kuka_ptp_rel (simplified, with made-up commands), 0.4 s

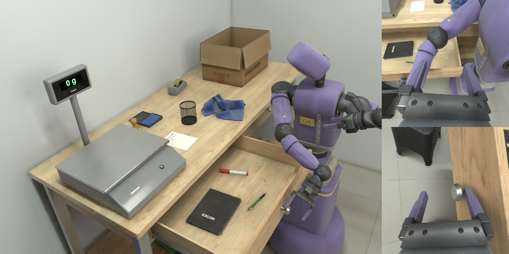R joints 84 -18 -101 49 -146 82 71, 492 74 57, 66 -29 -70, 0 -93 38, 68. L joints 48 75 -4 132 144 -69 134, 257 103 329, -5 -91 -42, -99 11 -13, 68. Torso joints 176. Camera 1407 330 1021, -67 -52 -53, -57 81 -8

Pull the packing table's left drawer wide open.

R: PTP_REL {A1 2.22, A2 4.02, A3 0.77, A4 11.44, A5 0.40, A6 6.35, A7 3.37}
L: PTP_REL {A1 -0.41, A2 0.45, A3 0.80, A4 0.79, A5 0.34, A6 0.51, A7 0.28}
